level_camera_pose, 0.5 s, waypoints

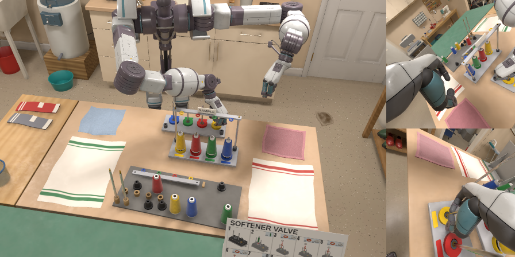R 142 1325 1421, -13 99 7, 65 14 -74, 0, tips 24 42 133, 28 67 135, 9 56 78. L 369 1037 1316, 0 100 0, 54 0 84, 15, tips 24 -33 134, 26 -82 136, 8 -55 93. Base. Camera 1372, 1 69 72, 100 -1 0
R535831605487599507565514426000t500500500i500500500m500500500 L592759579500600500554500584015t500500500i500500500m500500500 B500500500

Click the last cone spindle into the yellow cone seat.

R535835605487599507565514426000t500505497i500496498
